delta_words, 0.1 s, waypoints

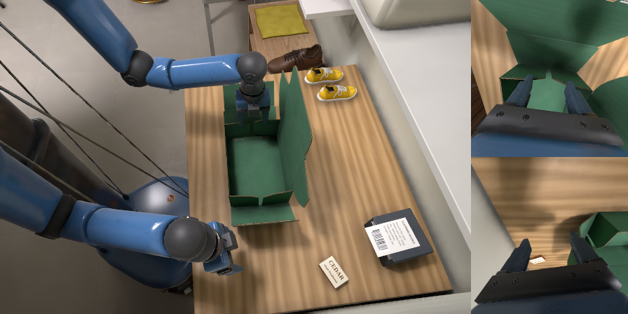R -42 744 143, 31 95 8, -26 1 97, 77. L 21 766 544, 1 100 0, 100 -1 6, 64. Base. Camera 868, -4 88 48, 100 4 0

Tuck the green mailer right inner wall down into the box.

R right 45 up 3 away 2 cw 7 open 3 L right 1 down 6 away 1 tipleft 1 close 1 B500500500
